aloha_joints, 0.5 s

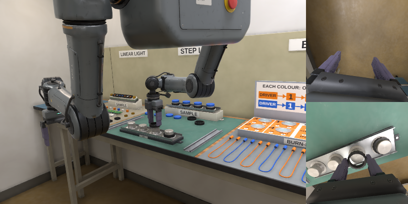R joints 20 2 17 72 -66 -95 -40, 509 -286 81, 1 0 -100, -100 2 -1, 56. L joints 12 -3 -2 91 -11 -104 13, 500 199 132, 0 0 -100, 0 100 0, 94. Torso joints 569. Base. Camera -436 466 450, 77 -61 -21, -63 -77 -6
[0.218, -0.054, -0.030, 1.587, -0.196, -1.811, 0.232, 1.00, 0.352, 0.030, 0.295, 1.265, -1.152, -1.654, -0.692, 0.59, 0.569, 0.000, 0.000, 0.000]

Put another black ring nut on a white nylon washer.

[0.218, -0.054, -0.030, 1.587, -0.196, -1.811, 0.232, 1.00, 0.343, 0.116, 0.163, 1.192, -1.074, -1.514, -0.673, 0.55, 0.569, 0.000, 0.000, 0.000]
